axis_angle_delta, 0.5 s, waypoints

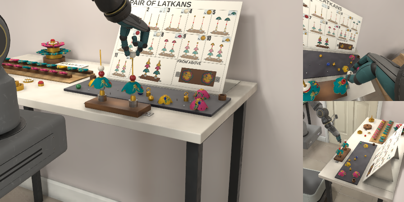R 453 -120 161, 21 23 -95, 67 -74 -3, 6, tips 14 26 105, 13 52 106, 5 37 58. Camera -422 -512 344, 89 35 -31, 36 -93 0

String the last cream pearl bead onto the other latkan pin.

position: -0.1 0.0 -4.4; rotation: -0.47 -0.68 0.57 0.1; gripper: 0.0; thumb: -0.1 0.7 -0.2; index: 0.1 -0.7 -0.2; middle: 0.0 0.0 0.0
